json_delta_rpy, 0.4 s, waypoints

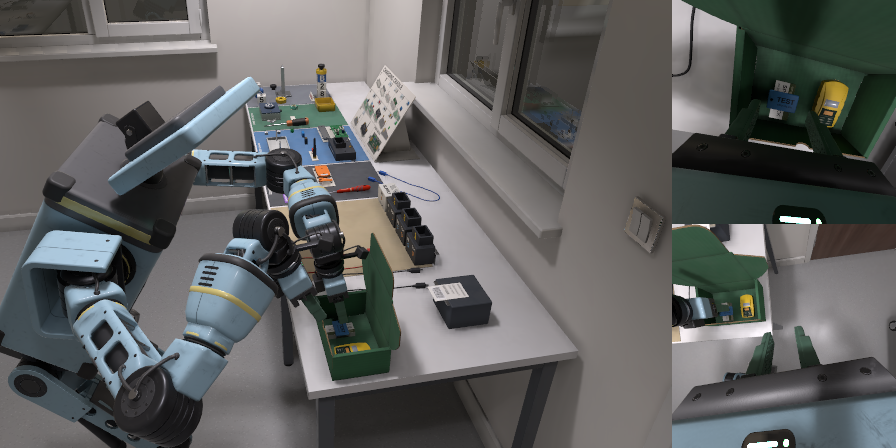R 493 -278 1052, 43 11 -90, 30 -96 2, 30. L 550 -22 834, 19 3 -98, 17 -98 0, 64. Base. Camera 498 -1103 1746, 3 85 -53, 100 -3 1

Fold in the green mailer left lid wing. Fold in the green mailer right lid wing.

{"right": {"position": {"x": 69.2, "y": 35.6, "z": -24.2}, "rotation": {"roll": -2.9, "pitch": 3.5, "yaw": 31.9}}, "left": {"position": {"x": 5.1, "y": 17.8, "z": 56.1}, "rotation": {"roll": 0.4, "pitch": -1.0, "yaw": -16.5}, "grip": 0.27}, "base": {"forward": 0.0, "left": -0.5, "turn_left": 0.0}}
